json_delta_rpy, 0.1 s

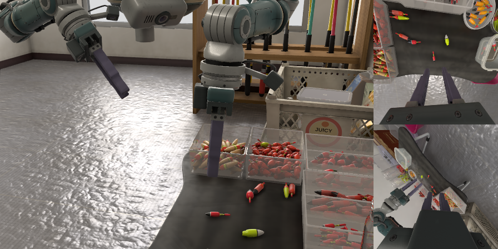R 341 43 463, 20 66 -73, -73 -40 -56, 18. L 441 247 373, 7 -6 -100, 98 20 6, 31. Camera 1011 359 665, -90 -25 -35, -26 96 -1

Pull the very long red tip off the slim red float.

{"right": {"position": {"x": 0.0, "y": 0.0, "z": -8.5}}, "left": {"position": {"x": 0.1, "y": 0.0, "z": -8.5}}}
